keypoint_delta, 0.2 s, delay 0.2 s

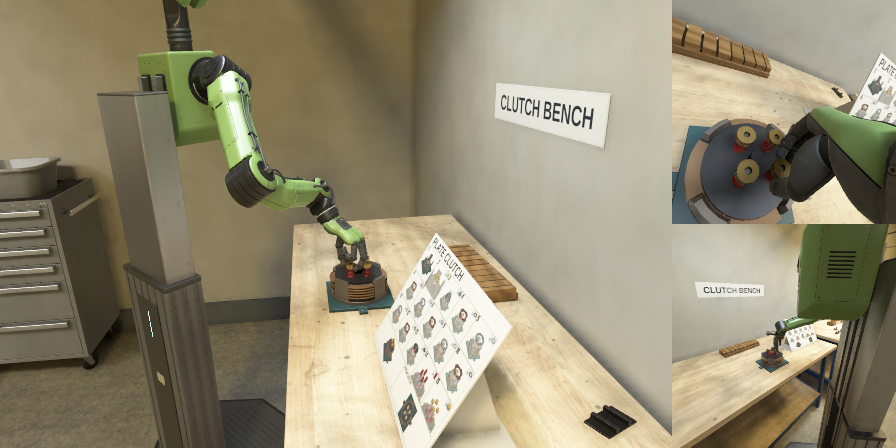R 16 534 1245, -2 100 2, 86 3 -50, 26, tips 15 26 124, 23 67 125, 6 67 126, -10 41 66. Base. Camera 646, -2 32 95, 100 5 0

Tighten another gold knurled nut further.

R500500500519501490481499511t501513497i500491499m500490498r500500499 B500500500
